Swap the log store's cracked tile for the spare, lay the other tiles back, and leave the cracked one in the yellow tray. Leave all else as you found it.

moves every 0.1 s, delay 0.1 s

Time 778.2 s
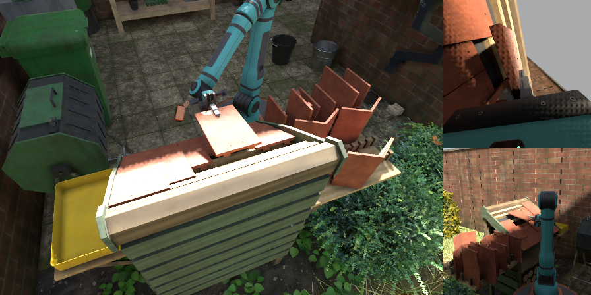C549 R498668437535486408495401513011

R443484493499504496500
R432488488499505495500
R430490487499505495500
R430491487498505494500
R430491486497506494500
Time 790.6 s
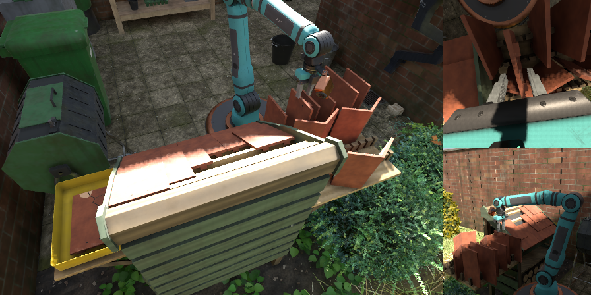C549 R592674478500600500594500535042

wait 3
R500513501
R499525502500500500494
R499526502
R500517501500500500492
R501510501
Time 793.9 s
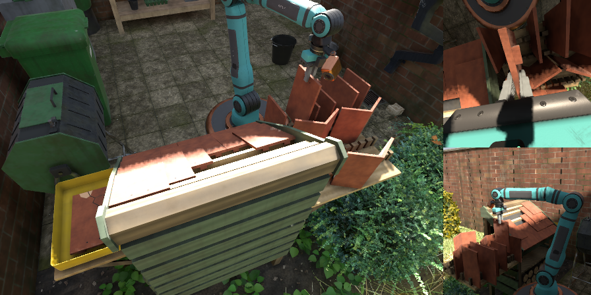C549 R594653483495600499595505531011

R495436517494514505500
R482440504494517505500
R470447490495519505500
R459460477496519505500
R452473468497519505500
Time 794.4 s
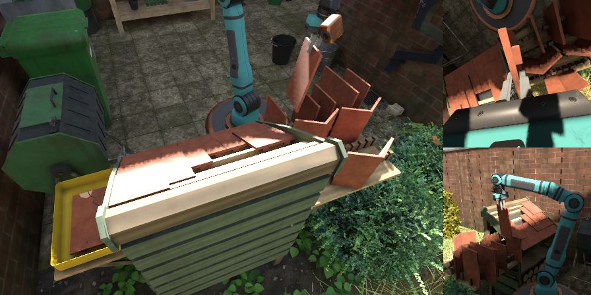C549 R589626487486599494599514506011

R448484465498518504500
R446492464499518504500
R446499465500517504500
R445505466500518504500
R446510468501519503500
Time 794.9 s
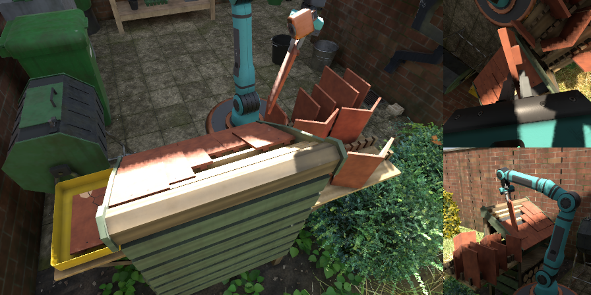C549 R565620471478598498595520476011

R446514469501521503500
R448518469501522504500
R448520470501523504500
R450520470502523503500
R450519470502524501500
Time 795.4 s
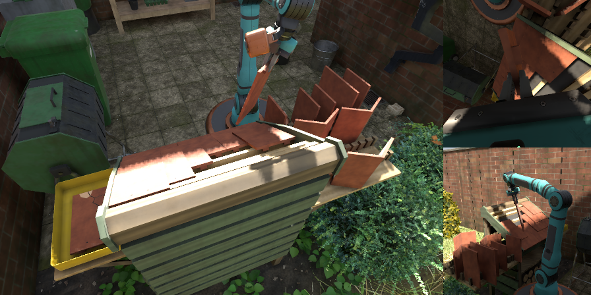C549 R540628455476597507580524446011

R449516469502523500500
R447513469503523500500
R446510470504521499500
R447509471504519498500
R456508476503515498500
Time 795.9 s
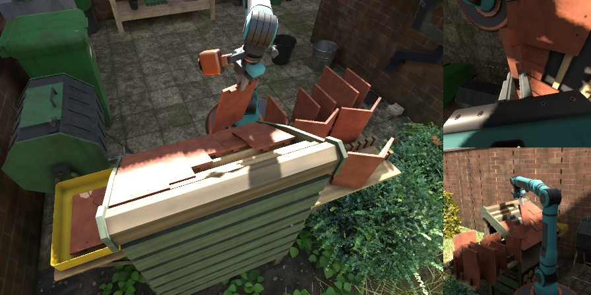C549 R516637440483597520555526421011

R468509482503511498500
R482508489
R492507493501503500500
R497503497
R500499499
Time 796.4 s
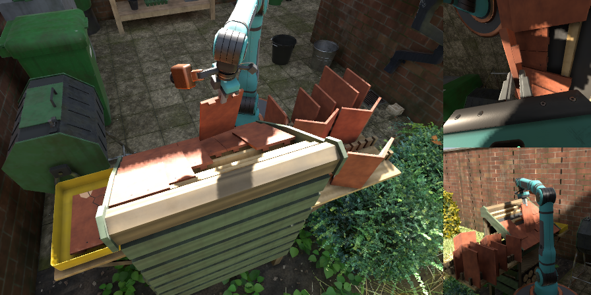C549 R503643431490596525543526413011

hold
hold
hold
R502504495504500501500
R504512488507500502500
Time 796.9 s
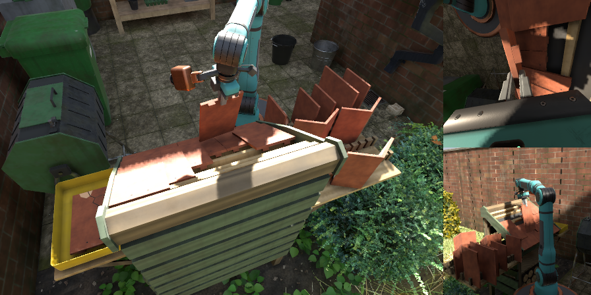C549 R503643430490596525542527413011

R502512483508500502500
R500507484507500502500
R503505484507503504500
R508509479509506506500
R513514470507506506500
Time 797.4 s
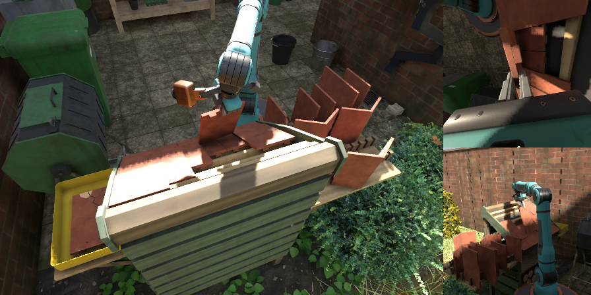C549 R504649422487592536538538416011

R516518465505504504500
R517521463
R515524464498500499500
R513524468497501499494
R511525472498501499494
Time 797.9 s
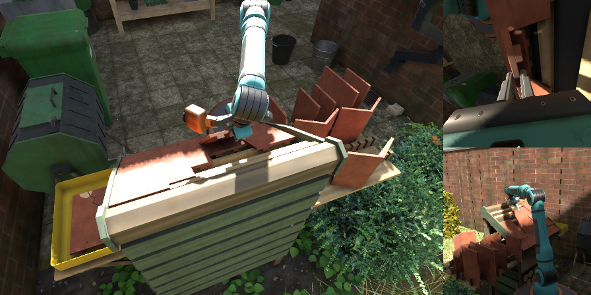C549 R511659406482588545531548418015

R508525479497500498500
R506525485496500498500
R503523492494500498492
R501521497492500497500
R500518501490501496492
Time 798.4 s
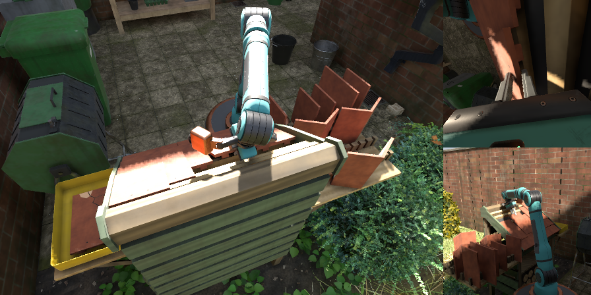C549 R515672397483588543532547417021

R499514504490501496500
R499511503490500496500
R499508503491500497492
R499504502493500498500
hold
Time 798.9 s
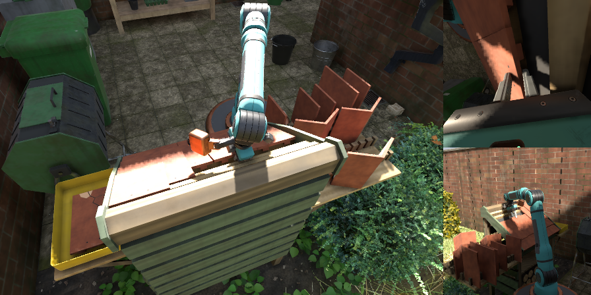C549 R514678398488593534533536413024

hold
hold
hold
R499498503497500499510
R499496503497500499512
R500490501
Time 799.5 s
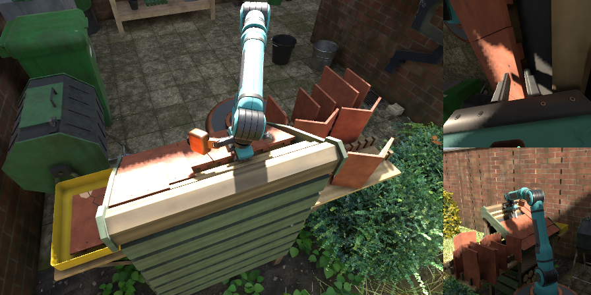C549 R514679398488594532534534412036

R501482497
R503473493
R507465493499499500506
R522464505500495499500
R540468520500490499500
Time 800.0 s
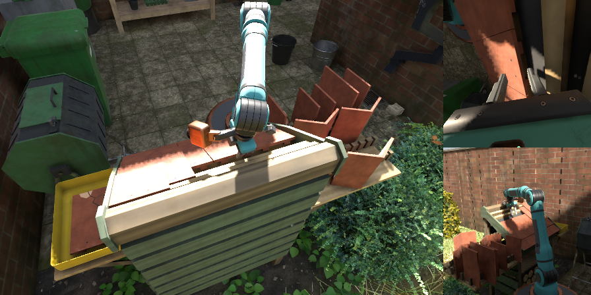C549 R516668396488595530534532412042

R552476534500486498500
R556485541499485498500
R556492544499485497500
R556495546499484497500
R556496546500484497500
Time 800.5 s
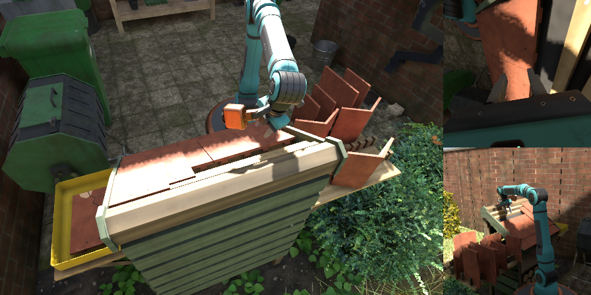C549 R541659413484595526555530422042

R556497545499484497500
R557499544499484497500
R557500545499484497500
R558500545499484496500
R558500544498484496500
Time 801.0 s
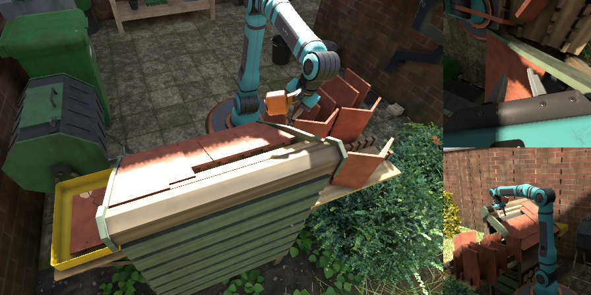C549 R568659434481596520575527439042

R558501544498484496500
R558502544499484496500
R558502545499484496500
R557502545499484495500
R556503547500484495500
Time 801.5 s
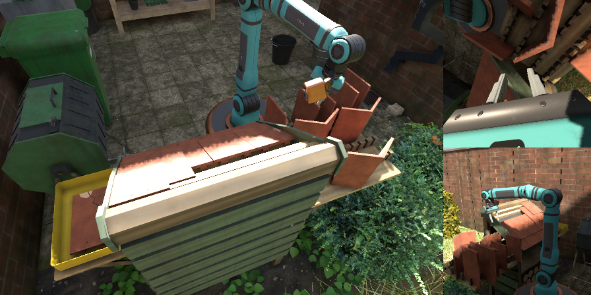C549 R595660455482598512590521461042

R556505548500484496500
R556505548500484496500
R556506548500484496500
R555506548500483495500
R555506549500483495500
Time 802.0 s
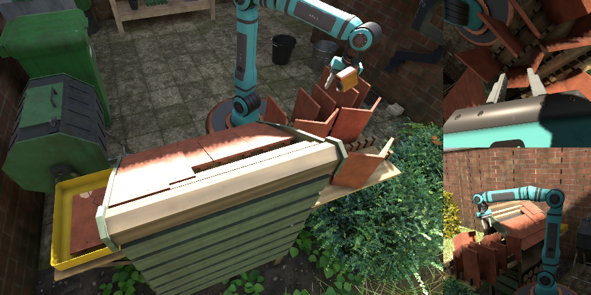C549 R622662477485599507598516487042

R555506549500484495500
R556507549500484495500
R556507548499484494500
R556508549499485493500
R555509550499485493500
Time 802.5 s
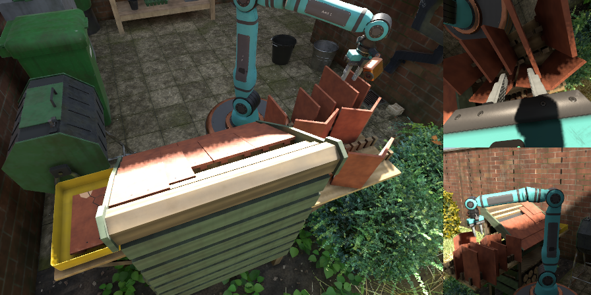C549 R648666500491600502598509515042

R552510550500486493500
R543511542500488494500
R531512532500491496500
R519512520500494497500
R511510512
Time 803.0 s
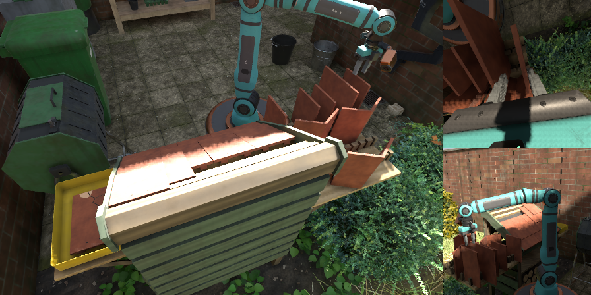C549 R668671520498600499594502534042

R505506505
hold
R500500501
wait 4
R499499501
hold
hold
R499520500
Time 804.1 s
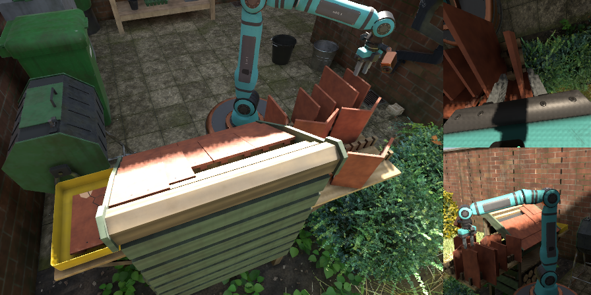C549 R670674522500600500594500535042

R499539499500500499494
R499545500
R499535500500500500492
R499522501
R500512501
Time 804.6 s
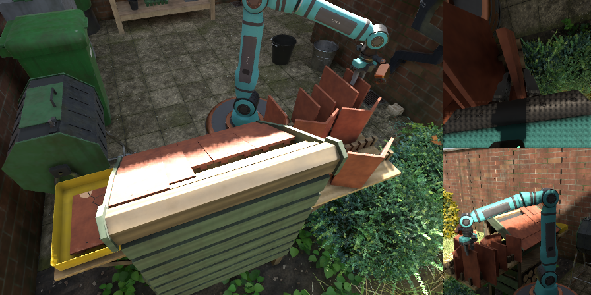C549 R669688521500600500593500535028

hold
hold
hold
R500499500500500500494
hold
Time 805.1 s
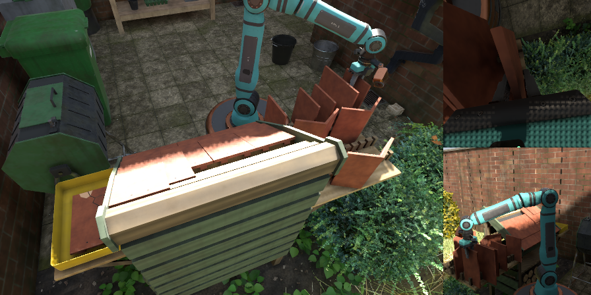C549 R669691521500600500594500535028

hold
R499499501
R499499501500500499478
hold
R499498501
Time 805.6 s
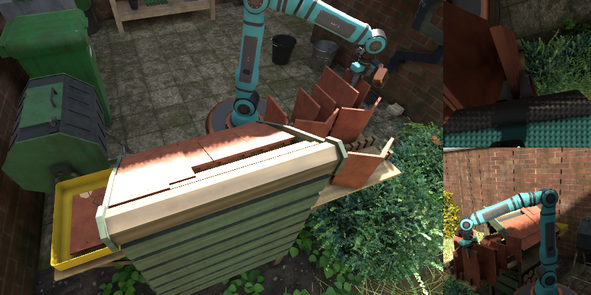C549 R669692521500600500593500535011

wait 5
R500497502
hold
hold
R500497501500500500500
hold
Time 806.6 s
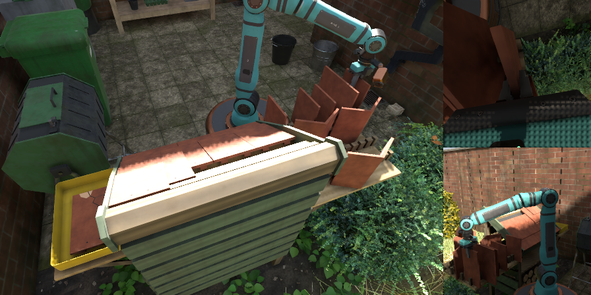C549 R669692521500600500593500536011

hold
R499496501
R499493501
R499483501
R499470501
R499456501
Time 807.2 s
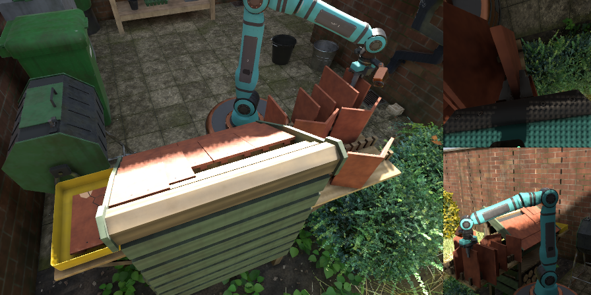C549 R669690521500600500593500535011

R500444500499500499500
R499434499498500498500
R497428497496500495500
R492426495496500492500
R487427493496501491500
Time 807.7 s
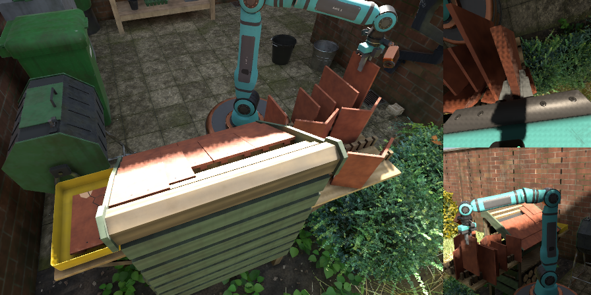C549 R669665521502600498593499536011

R481429491497501491500
R476432489498502491500
R469436487499502491500
R463441484500503491500
R456449480502503491500
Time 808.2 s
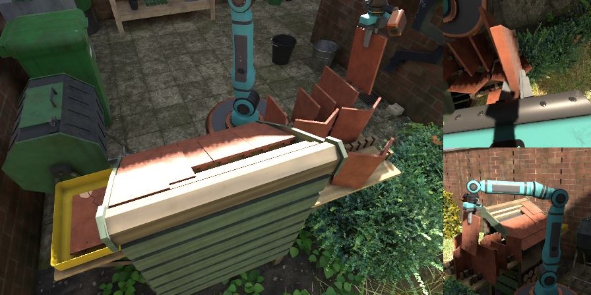C549 R660632516516599495593487534011

R451458476504503491500
R450471475506503491500
R452483475507503492500
R456492476508503492500
R459497477508503491500
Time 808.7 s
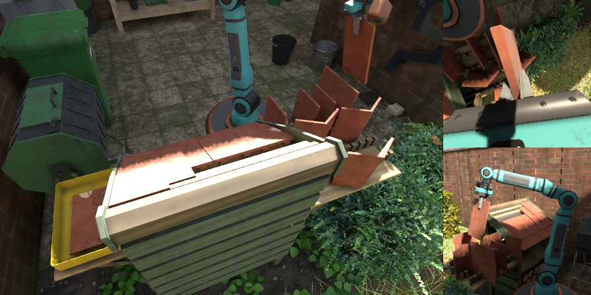C549 R637616504530595503592471527011

R461502478508504490500
R462505479507504489500
R464506479507504487500
R466507478507504486500
R466508478507505485500
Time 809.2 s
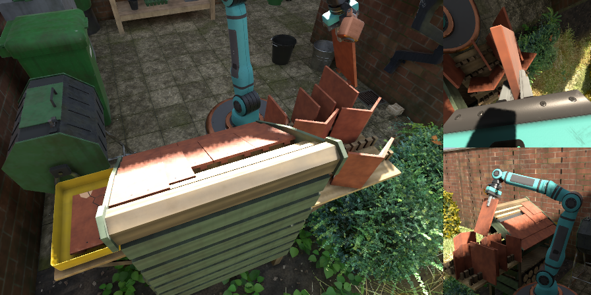C549 R619618493546587515586452517011

R466509477505505484500
R467509478504506483500
R466508477503507482500
R465508476503508480500
R463508475501509479500
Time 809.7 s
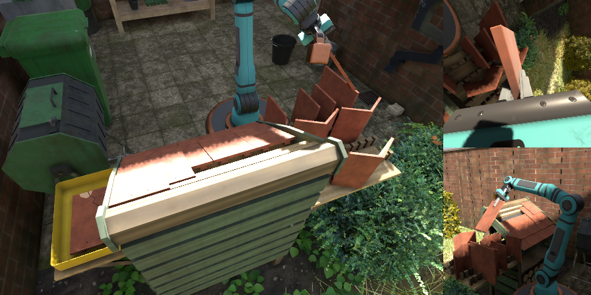C549 R603623481569570517571429504011

R461509474500510479500
R459508474498511478500
R456508473497512477500
R452509473496514476500
R450510473495515476500
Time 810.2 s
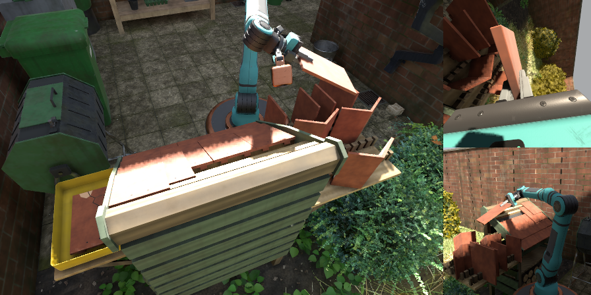C549 R584628468591541503541409495011

R448511473494515477500
R446512474494516477500
R445514475494516478500
R443516476493517478500
R442518475493518479500
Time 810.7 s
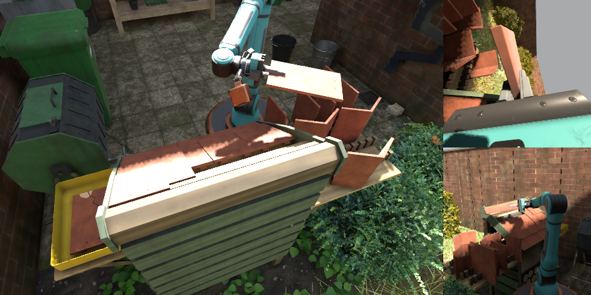C549 R558634454596504474504400498011

R440521474494519480500
R439523473494520482500
R439525472495521485500
R439526470497522488500
R439525469498523491500
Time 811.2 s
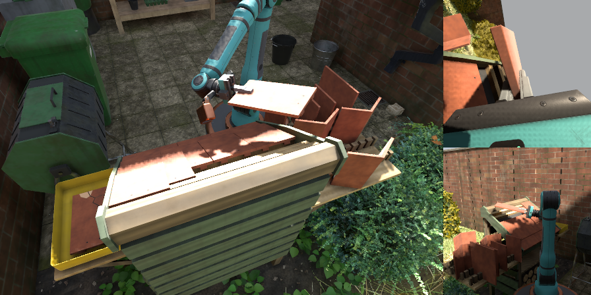C549 R528645441579474444477403512011

R438524468499523495500
R437522468500523498500
R436520469502523501500
R446518473501520502500
R460516479501515502500
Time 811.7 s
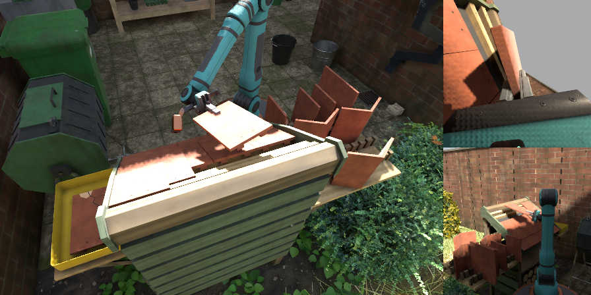C549 R497658426548473416479404519011

R477513485499508501500
R489509489499503501500
R498505493498501500500
hold
hold
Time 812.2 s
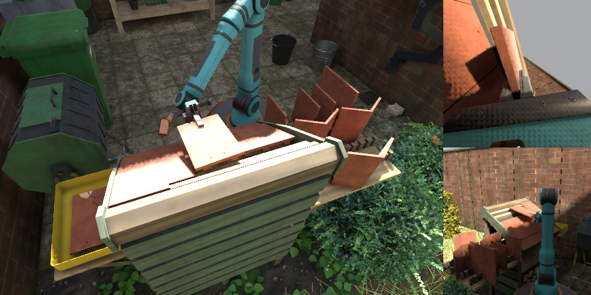C549 R484666418535479409486403517011

R501496500496499499500
R501496500495499498500
hold
hold
R503509496496500499500
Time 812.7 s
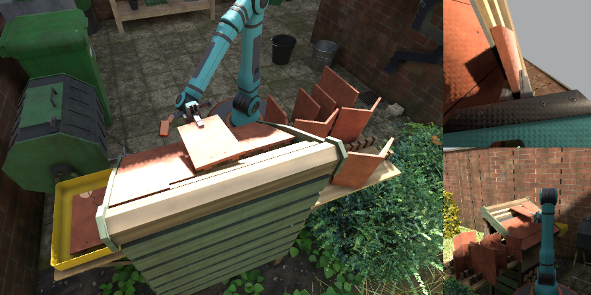C549 R485666418535476409485403519011

R504519493495500499500
R501519491
R497508494497500500500
R498503497496501503500
R501504498495501505500
